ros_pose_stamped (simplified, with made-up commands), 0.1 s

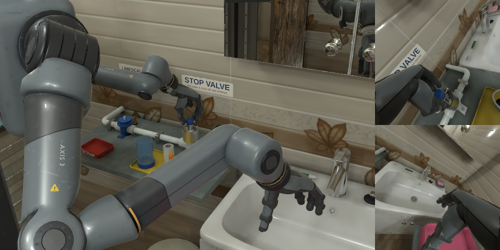R 389 -425 216, 0 1 -100, 100 0 0, 96, tips 17 -13 122, 29 106 123, 6 107 125, -18 107 121. L 566 182 128, 0 2 -100, -100 4 0, 32, tips 17 -23 123, 26 -71 125, 6 -72 125, -13 -40 65. Base. Camera -158 -917 819, 48 74 -48, 82 -57 -5
right_pose: {position: {x: 0.3892, y: -0.4246, z: 0.2156}, orientation: {x: -0.707, y: -0.707, z: -0.005, w: 0.001}}
right_gripper: {position: 0.0960}
right_thumb: {thumb_x: 0.0168, thumb_y: -0.0127, thumb_z: 0.1219}
right_index: {index_x: 0.0291, index_y: 0.1060, index_z: 0.1235}
right_middle: {middle_x: 0.0056, middle_y: 0.1070, middle_z: 0.1246}
right_ring: {ring_x: -0.0180, ring_y: 0.1068, ring_z: 0.1211}
left_pose: {position: {x: 0.5661, y: 0.1821, z: 0.1283}, orientation: {x: -0.692, y: 0.722, z: 0.004, w: 0.008}}
left_gripper: {position: 0.0318}
left_thumb: {thumb_x: 0.0172, thumb_y: -0.0229, thumb_z: 0.1233}
left_index: {index_x: 0.0257, index_y: -0.0710, index_z: 0.1246}
left_middle: {middle_x: 0.0056, middle_y: -0.0715, middle_z: 0.1245}
left_ring: {ring_x: -0.0131, ring_y: -0.0402, ring_z: 0.0649}
base: {forward: 0.0000, left: 0.0000, turn_left: 0.000}

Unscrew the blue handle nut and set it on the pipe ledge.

right_pose: {position: {x: 0.3894, y: -0.4247, z: 0.2155}, orientation: {x: -0.707, y: -0.707, z: -0.005, w: 0.001}}
left_pose: {position: {x: 0.5672, y: 0.1820, z: 0.1292}, orientation: {x: -0.523, y: 0.852, z: 0.002, w: 0.002}}
left_gripper: {position: 0.0322}
left_thumb: {thumb_x: 0.0173, thumb_y: -0.0231, thumb_z: 0.1234}
left_index: {index_x: 0.0253, index_y: -0.0711, index_z: 0.1246}
left_middle: {middle_x: 0.0056, middle_y: -0.0720, middle_z: 0.1245}
left_ring: {ring_x: -0.0132, ring_y: -0.0402, ring_z: 0.0661}
